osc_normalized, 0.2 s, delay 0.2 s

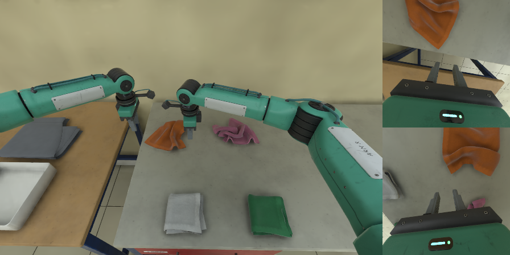R 631 5 937, 0 -1 -100, 100 1 0, 34. L 650 238 970, 0 0 -100, -100 0 0, 34. Base. Head 0 46. Camera 138 1 1483, 69 0 -72, 0 -100 0

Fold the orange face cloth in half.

[0.035, 0.044, -0.096, 0.012, -0.009, 0.097, 0.39, 0.046, -0.019, -0.125, -0.002, -0.009, -0.136, 0.38, 0.000, 0.000, 0.000, 0.000, 0.000]
